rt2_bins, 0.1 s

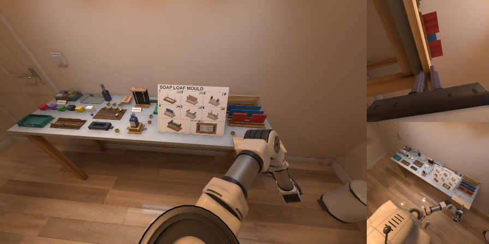R 717 -433 871, 100 2 1, -1 0 100, 13. Base. Camera 253 8 1485, 73 7 -68, 10 -100 0

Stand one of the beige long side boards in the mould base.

0 128 128 138 128 128 128 255 128 128 128
